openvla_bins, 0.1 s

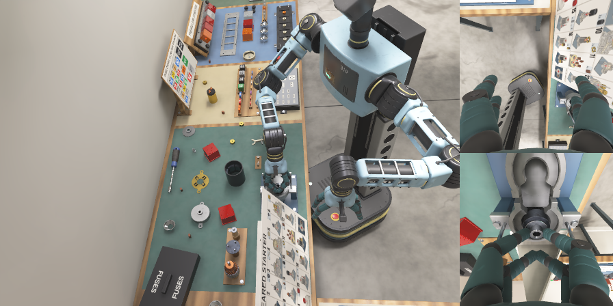R 184 134 1408, 13 86 49, 98 -5 -17, 15, tips 19 -15 130, 19 16 131, -19 5 127, -19 -5 127. L 328 176 1119, 15 58 80, -98 1 18, 112, tips 19 66 131, 19 -66 131, -19 -66 131, -19 66 131. Base. Camera 2124, -16 -58 -80

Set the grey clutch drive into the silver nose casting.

128 129 130 128 128 128 1 128 128 128 128 128 128 128 128 128 128 128 128 128 128 128 128 128 128 255 128 128 128 128 128 128 128 128 128 128 128 128 128 128 128
